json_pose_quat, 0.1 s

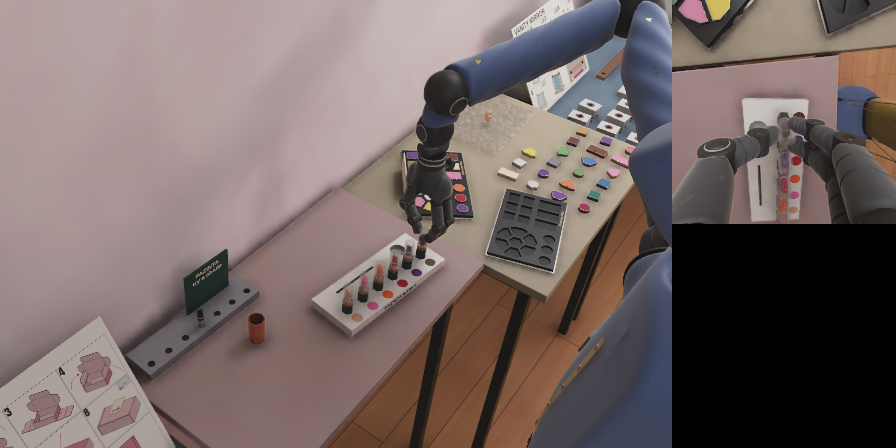R 591 -349 102, -5 3 -100, -97 22 6, 8, tips 0 -16 176, 15 14 178, -15 15 177. Camera 105 819 1211, 39 -64 -66, -83 -56 4
{"arm": {"position": [0.591, -0.349, 0.102], "rotation": [0.010, 0.622, -0.782, -0.030], "gripper": 0.008, "thumb": [0.000, -0.016, 0.176], "index": [0.015, 0.014, 0.178], "middle": [-0.015, 0.015, 0.177]}}

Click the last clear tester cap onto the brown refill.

{"arm": {"position": [0.592, -0.350, 0.102], "rotation": [0.007, 0.552, -0.833, -0.032], "gripper": 0.000, "thumb": [0.000, 0.008, 0.165], "index": [0.015, -0.004, 0.169], "middle": [-0.015, -0.004, 0.169]}}
